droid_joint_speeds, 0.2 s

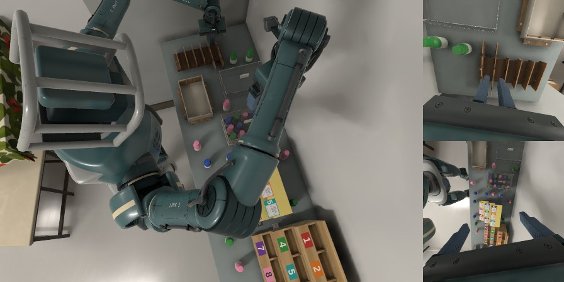R joints 152 20 -125 75 145 -101 126, 426 -136 1399, -1 0 -100, 99 10 -1, 110. L joints 95 48 -124 76 -79 62 -84, 519 353 936, -1 0 -100, -95 32 1, 19. Torso joints 502. Base. Camera 171 -325 1973, 12 25 -96, 89 -46 0

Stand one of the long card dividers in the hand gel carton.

[0.00, 0.00, 0.00, -0.02, 0.00, -0.01, -0.01, 0.00, -0.37, -0.27, -0.11, -0.62, 0.28, -0.32, -0.03, 0.82, -0.005, 0.000, 0.000, 0.00]
